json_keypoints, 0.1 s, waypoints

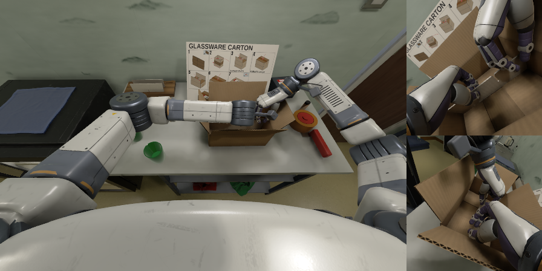R 494 -255 95, -24 0 -97, -2 100 1, 10, tips 15 34 124, 21 59 125, 4 59 125, -12 60 122, -28 62 109. L 509 -135 75, 10 1 -100, -99 7 -10, 0, tips 16 -39 124, 24 -55 125, 7 -54 125, -10 -43 56, -22 -42 51. Base. Head 0 57. Camera 119 0 557, 54 0 -84, 0 -100 0
{"right": {"points": [523.3, -255.3, 211.9, 494.6, -270.4, 95.4, 493.9, -240.3, 95.5], "thumb": [14.9, 34.1, 124.4], "index": [21.4, 59.0, 125.4], "middle": [4.0, 59.4, 124.8], "ring": [-12.5, 59.8, 121.8], "little": [-27.8, 62.1, 109.2]}, "left": {"points": [497.6, -136.1, 194.2, 499.4, -134.6, 73.8, 519.4, -135.9, 75.7], "thumb": [15.5, -39.2, 124.3], "index": [23.8, -55.1, 125.3], "middle": [6.6, -53.5, 124.8], "ring": [-9.8, -42.8, 56.1], "little": [-21.8, -41.8, 50.6]}, "base": [0.0, 0.0, 0.000], "head": [0.000, 1.000]}

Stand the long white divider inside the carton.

{"right": {"points": [523.6, -255.4, 212.2, 494.9, -270.5, 95.7, 494.2, -240.4, 95.8], "thumb": [15.1, 33.8, 124.0], "index": [21.4, 59.2, 125.5], "middle": [4.0, 59.5, 124.9], "ring": [-12.4, 59.8, 121.7], "little": [-27.5, 62.6, 109.1]}, "left": {"points": [497.7, -136.3, 193.7, 498.2, -134.6, 73.2, 520.8, -136.2, 75.4], "thumb": [15.4, -36.9, 124.2], "index": [23.9, -57.5, 125.6], "middle": [6.3, -56.1, 124.8], "ring": [-9.9, -42.6, 56.0], "little": [-21.4, -41.5, 50.9]}, "base": [0.0, -0.1, 0.000], "head": [0.013, 0.996]}
